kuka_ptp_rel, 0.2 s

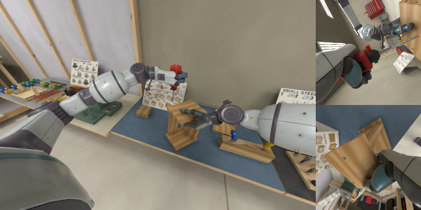R joints 120 31 -114 105 -52 20 -47, 668 179 1038, 2 100 1, 2 1 -100, 11, tips 25 40 153, 35 72 156, 4 72 154. L joints 66 64 -33 109 -34 36 32, 742 219 1240, 86 -50 -3, 50 86 -13, 0, tips 13 -56 140, 27 -38 131, 8 -44 97. Torso joints 474. Base. Head 33 36. Camera 193 48 1450, 68 44 -59, 54 -84 0

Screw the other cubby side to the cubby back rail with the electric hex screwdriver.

R: GRIP(0.3)
R: SET_thumb({thumb_x -2.1, thumb_y -27.9, thumb_z 12.8})
R: SET_index({index_x 3.0, index_y 20.0, index_z 9.0})
R: SET_middle({middle_x -1.3, middle_y 9.7, middle_z 4.5})
L: PTP_REL {A1 -0.05, A2 0.02, A3 0.05, A4 0.01, A5 0.04, A6 0.01, A7 -0.04}
